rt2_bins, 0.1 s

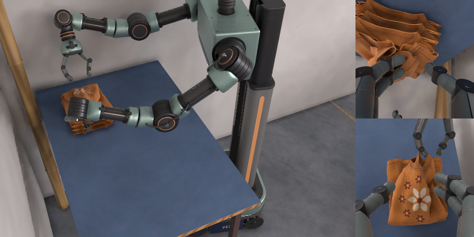R 651 -38 211, -18 61 -77, 96 29 0, 59, tips 0 -39 145, 12 38 147, -12 38 147. L 668 100 111, 15 -68 -72, 92 36 -16, 29, tips 0 24 146, 12 -23 147, -12 -23 147. Base. Camera 437 1337 1201, -11 -72 -68, -99 15 0

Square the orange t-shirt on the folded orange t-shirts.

0 128 128 128 128 128 128 134 128 128 128 128 128 128 128 128 128 129 126 127 128 128 128 195 128 128 128 128 128 128 128 128 128 128 128 128
